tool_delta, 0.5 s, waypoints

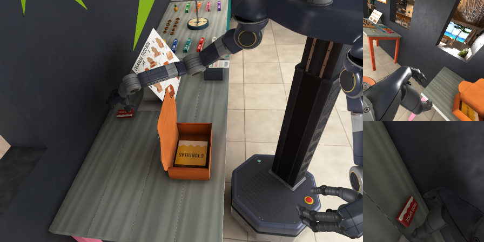R -402 802 948, 1 89 46, -100 0 2, 96, tips 15 -11 123, 21 103 125, 4 105 125, -13 106 122, -28 103 103. L 224 554 265, -59 57 57, 69 -1 72, 48, tips 14 -15 124, 24 -78 125, 6 -79 125, -10 -41 67, -21 -39 60. Base. Camera 874, -9 70 71, 99 12 0

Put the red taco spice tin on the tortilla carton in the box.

R521509549t500500500i500501499m500501500r500500500l500501500 L500500500500500500499t500499500i500500500m500501500r500500500l501500500
